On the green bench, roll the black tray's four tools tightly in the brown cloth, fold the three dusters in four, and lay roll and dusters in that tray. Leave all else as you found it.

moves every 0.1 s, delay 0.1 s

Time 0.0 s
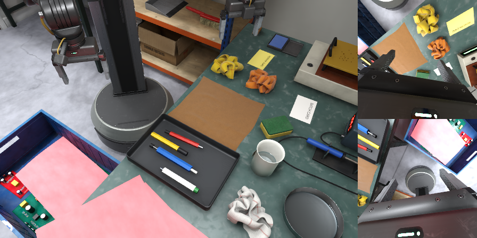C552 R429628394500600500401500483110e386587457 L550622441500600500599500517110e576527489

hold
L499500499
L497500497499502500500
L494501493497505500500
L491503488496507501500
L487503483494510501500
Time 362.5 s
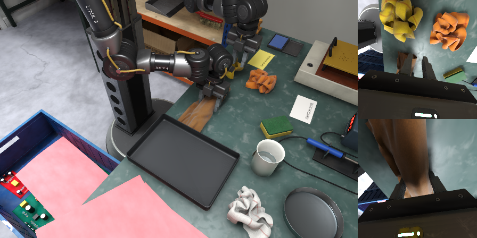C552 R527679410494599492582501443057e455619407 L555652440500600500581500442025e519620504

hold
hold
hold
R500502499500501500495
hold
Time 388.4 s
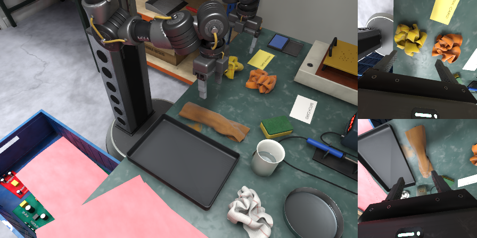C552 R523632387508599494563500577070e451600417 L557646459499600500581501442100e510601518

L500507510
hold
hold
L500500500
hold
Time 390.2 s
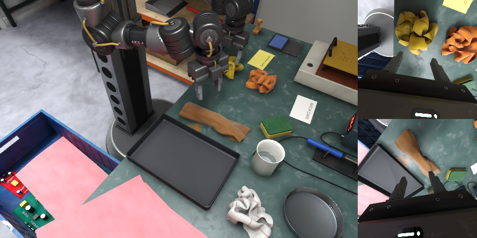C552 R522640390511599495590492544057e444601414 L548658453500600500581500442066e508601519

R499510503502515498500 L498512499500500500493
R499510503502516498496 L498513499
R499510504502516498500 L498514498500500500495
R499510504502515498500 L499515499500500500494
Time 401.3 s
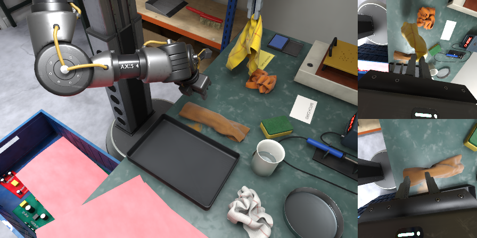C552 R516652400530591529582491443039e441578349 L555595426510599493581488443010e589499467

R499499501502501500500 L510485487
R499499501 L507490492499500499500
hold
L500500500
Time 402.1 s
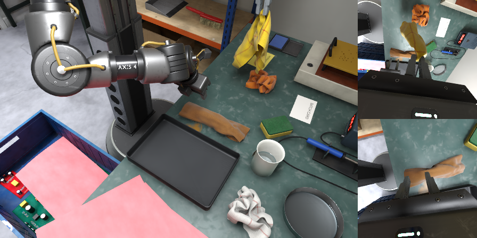C552 R515652400531590530581492442039e440578348 L558591422511599492581486443010e588496467

hold
hold
hold
hold
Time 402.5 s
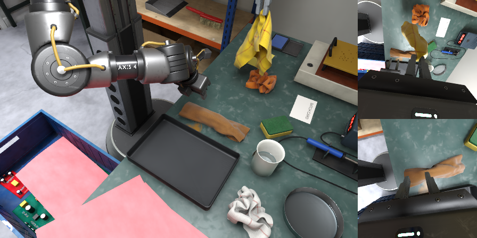C552 R515652400531590530581492442039e440578348 L558591422511599492581486443010e588496467

hold
hold
hold
hold
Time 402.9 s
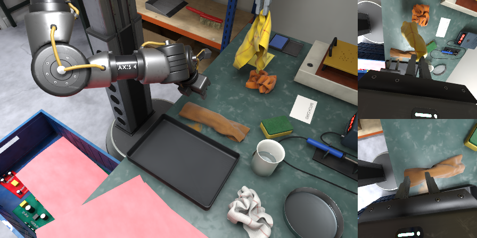C552 R515652400531590530581492442039e440578348 L558591422511599492581486443010e588496467

hold
hold
hold
hold
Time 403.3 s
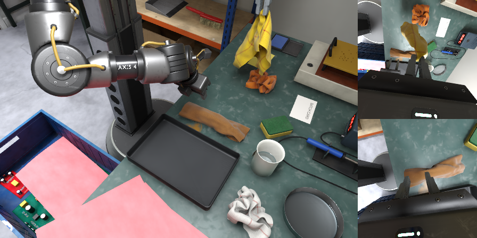C552 R515652400531590530581492442039e440578348 L558591422511599492581486443010e588496467

hold
hold
hold
hold
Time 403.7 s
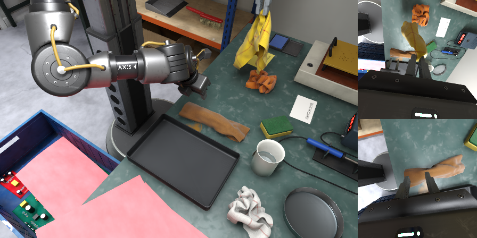C552 R515652400531590530581492442039e440578348 L558591422511599492581486443010e588496467

hold
hold
hold
hold
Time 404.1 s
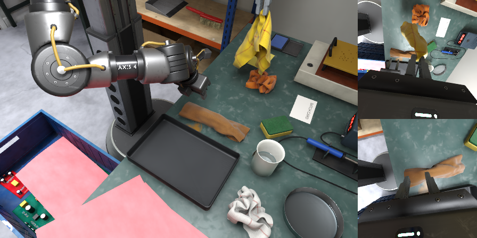C552 R515652400531590530581492442039e440578348 L558591422511599492581486443010e588496467

hold
hold
hold
hold
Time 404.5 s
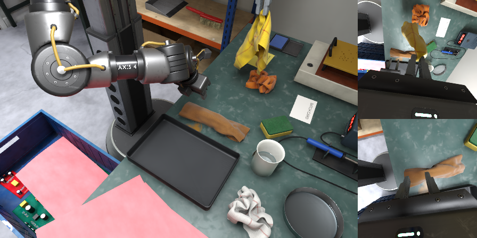C552 R515652400531590530581492442039e440578348 L558591422511599492581486443010e588496467

hold
hold
hold
hold
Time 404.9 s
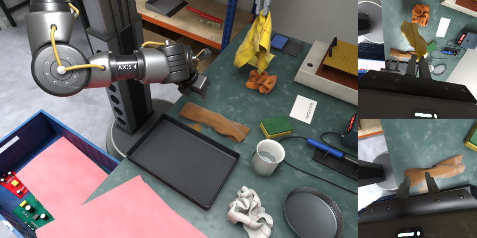C552 R515652400531590530581492442039e440578348 L558591422511599492581486443010e588496467

hold
hold
hold
hold
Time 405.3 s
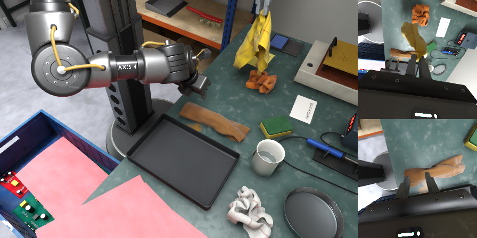C552 R515652400531590530581492442039e440578348 L558591422511599492581486443010e588496467

hold
hold
hold
hold
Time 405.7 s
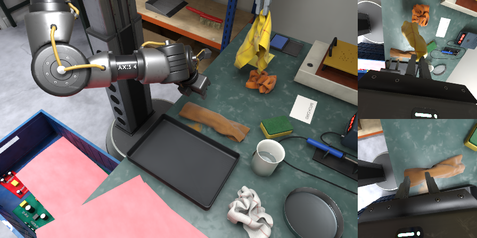C552 R515652400531590530581492442039e440578348 L558591422511599492581486443010e588496467

hold
hold
hold
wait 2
L495503502501507500500
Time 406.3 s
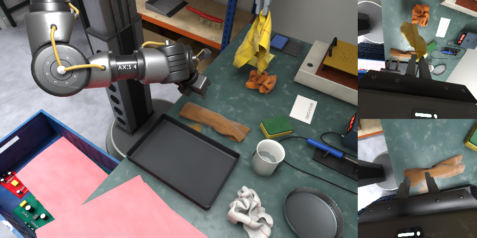C552 R515652400531590530581492442039e440578348 L558591422511599492581486443010e588496467

L490506504502514500500
L487508506503517500500
L487508505503517500500
L487509505502518501500
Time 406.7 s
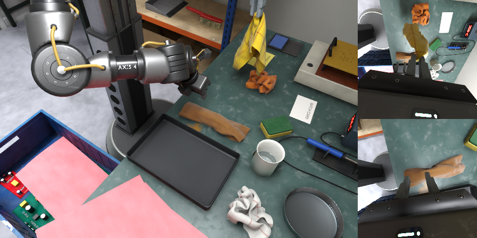C552 R515652400531590530581492442039e440578348 L553594424509599493565489425010e587498465

L487508506502517501500e498503496
L487508506502517500500e496502493
L487509506502518500500e494504492
L487509506502517500500
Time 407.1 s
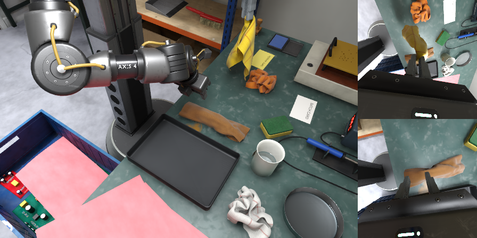C552 R515652401531590530581492443039e440578349 L548598427507600494543491410009e586500462

L488508506502517500500
L488508506503517500500
L487510507503517501500
L487509507502517501497
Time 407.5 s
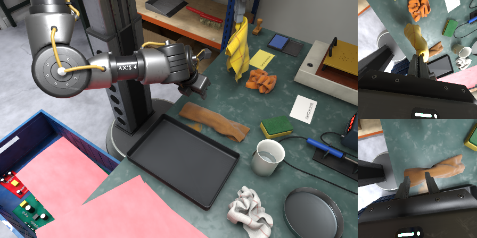C552 R515652400531590530581492442039e440579348 L543601429506600496522495403003e584502460

L487509507501517501500
L488509506501518501500
L488510507501518501500
L488510507501517501500
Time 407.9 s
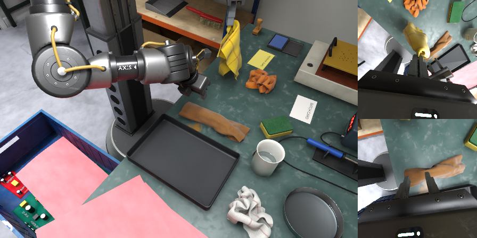C552 R515652400531590530581492442039e440579348 L538605432503600497496497400002e583506458

L487510507501517501500
L487509507501518501500
L487509507501518500500
L487510508501517500500
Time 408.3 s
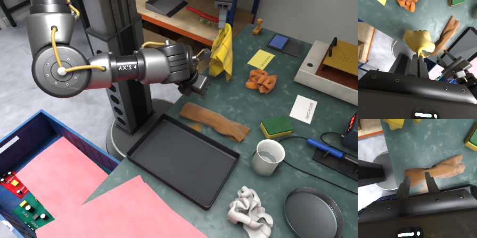C552 R515652400531590530581492442039e440579348 L532610435501600498467498406002e581511455

L487510508502517501500e493508493
L487510508502517501500e493508493
L489511507501516501500e492507493
L496509502500510500500e495506496
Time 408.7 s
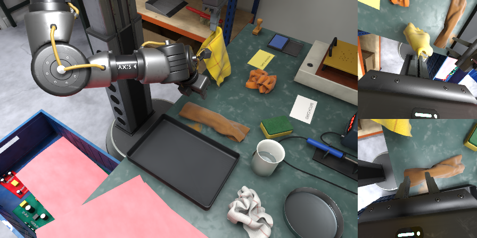C552 R515652400531590530581492442039e440578349 L527614438500600500447500415002e578514453

R500500500 L504508497499504498500e499505499
L508509494498501497500e499507500
L509509494498500497500
L511510494498500497500
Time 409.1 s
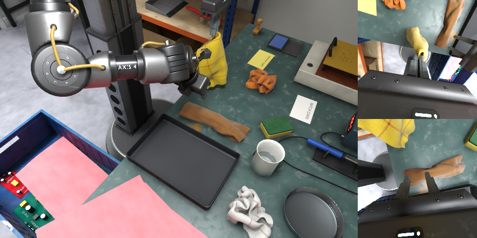C552 R515652400531590530581492442039e440578349 L529618437503600498442500419002e577518452

L511511493498500498500
L512513492498500497500
L514515491497500497500
L515517489497500497500
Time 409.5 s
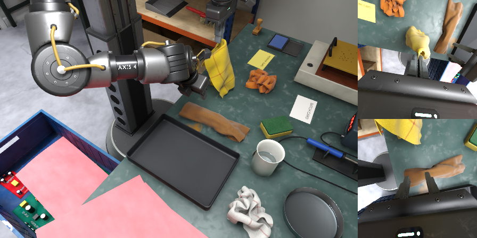C552 R515652400531590530581492442039e440578349 L534624433507600495442500419002e578522454

L516519489498500497500
L517520489498500496500
L517520488497500496500
L517521487497500497500
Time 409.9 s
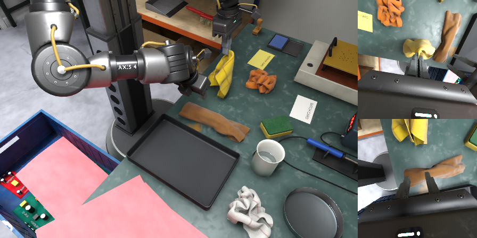C552 R515652400531590530581492442039e440578349 L541633428512599492442500419002e578527455

L518521487497500497500e502522511
L519522488497500497500e501523511
L518522489497500496500e499518507
L517520489497500496500e497519507
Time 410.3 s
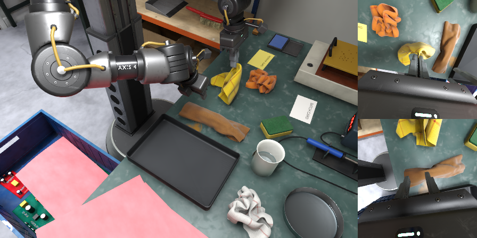C552 R515652400531590530581492442039e440578348 L549642423517598488442500419002e578536459

L516519489498500497500e498521509
L515519490498500497500e497518507
L515519490497500496500e495515504
L514518489497500496500e495516505
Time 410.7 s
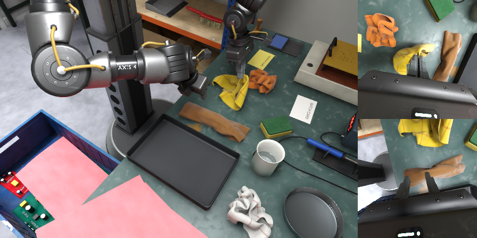C552 R515652400531590530581492442039e440579348 L555649418521597486442500418002e577542461

L514518490497500497500e495519507
L514518491497500497500e495516506
L513517491497500497500
L512517491497501496500
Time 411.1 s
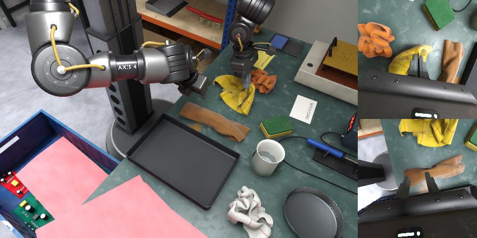C552 R515652400531590530581492442039e440578349 L562658413526595481442500418002e573550463

L513517491498501496500e492515503
L513517491498500497500e492517505
L512517492497500497500e491515503
L512516491497500496500e489513500
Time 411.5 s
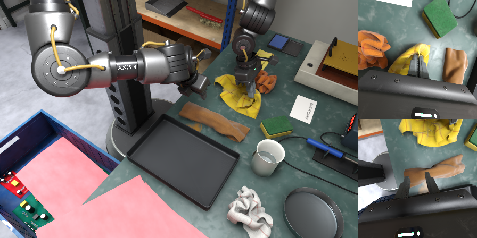C552 R515652400531590530581492442039e440579348 L567665410530593479442500418002e570555464

L512516491497500496500e488514501
L511516492497500497500e487516503
L511514493498500497500e487514501
L507509496
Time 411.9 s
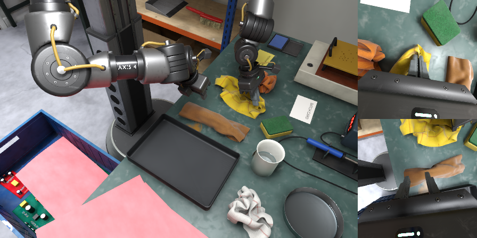C552 R515652400531590530581492442039e440578349 L572673406535590475442500418002e564563464

L502503498499500499500
hold
hold
hold
hold
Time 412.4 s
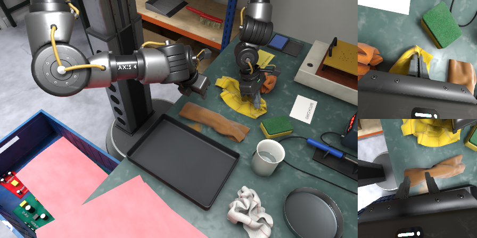C552 R515652400531590530581492442039e440578349 L573674405536590475442500418002e563564464

L500500500500501500516
hold
L500500500500500500500
hold
hold
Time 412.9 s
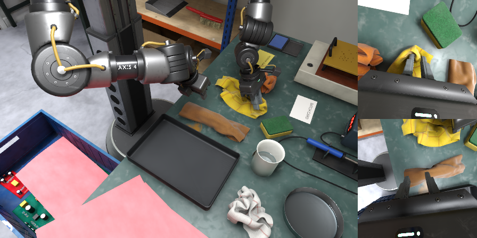C552 R515652400531590530581492442039e440578348 L573674405536590474442500419018e563564464

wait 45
L500500500500500500518
hold
hold
hold
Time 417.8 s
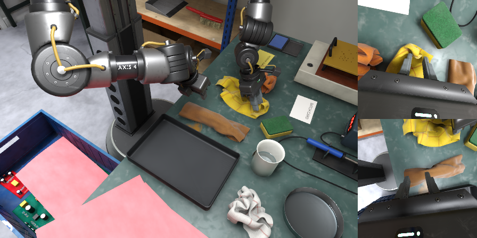C552 R515652400531590530581492442039e440578349 L573674405536590475442500419036e563564464

L498495502500499501504
L497486504501498503500
L497479505502497504505
L497478507502496505500
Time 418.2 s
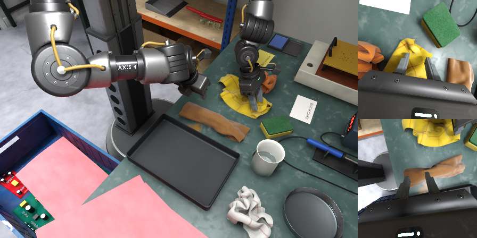C552 R515652400531590530581492442039e440578349 L572670406534591476444499417045e567561465

L497480507501496505505
L498481508501496505500
L498483510501494506503
L499483512499490507500
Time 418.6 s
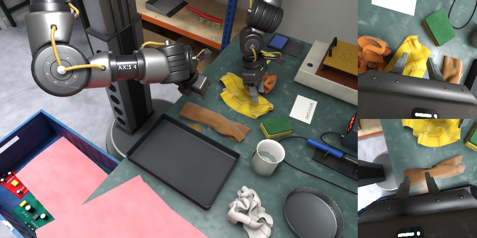C552 R515652400531590530581492442039e440578349 L571661410528594479449497414053e574556469

L500484514497487508503
L501483516497486509500
R503500506498498500500 L502483518497486509504
R507500514495493501500 L503484520497486509500
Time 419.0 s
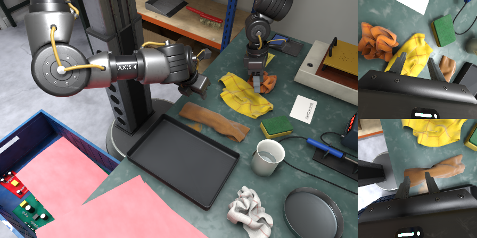C552 R515652400531590530582491443039e441579349 L571654416520596480467488406060e582553479

R511501521493490502500 L503486521497486509503
R512501522492490502500 L504487522497486508500
R511502522492489502500 L504488522496486509503e514493530
R511502520493489502500 L503490522497487509500e512494530
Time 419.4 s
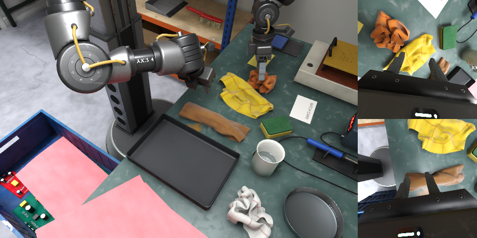C552 R520652409525594525589488456039e455581355 L573648425513597479490481402066e589551492

R510502520493489502503 L503492519497487508504
R510502519492489502500 L502495517497486508500
R511502519492490502500 L501497516497485509500
R511502518493490502500 L501499515498485509500
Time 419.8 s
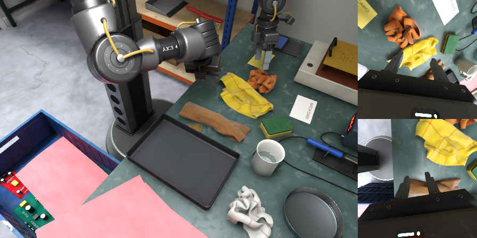C552 R525653417518597518595487472042e469581363 L574644433505597477513476404070e591551504

R511503517493489502500 L501500514498484509503
R510503516492489502500 L500500513498484509500
R510503516493490503500 L499499512498485510500
R510504516495491503500 L499500512498485510500
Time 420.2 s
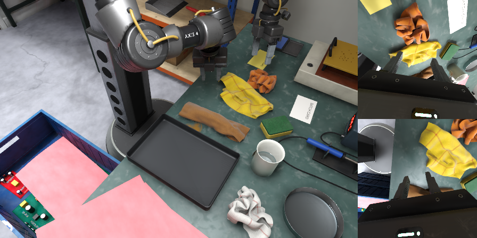C552 R529654425513599509599488489042e481580373 L574644439497596474538477411073e592552513

R509506516496492504500 L500501512499484509503
R510507515497492504500 L500500511499484509500
R510509514497491503500 L499500510498484509500
R509510513497491503500 L499500510498484509500
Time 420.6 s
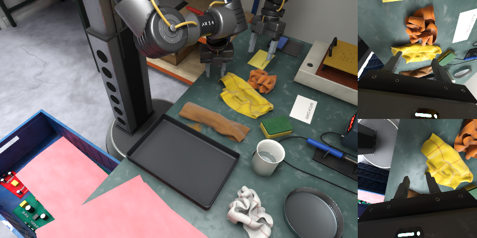C552 R534657431506600505600494503042e491578383 L574644444490595471561482423076e591554522

R508510514496492504500 L498500509499484509504
R508511513496492504500 L498499508498484510500e498500516
R506509510497493502500 L499500506498488507500
R503504504 L500500503499494503500
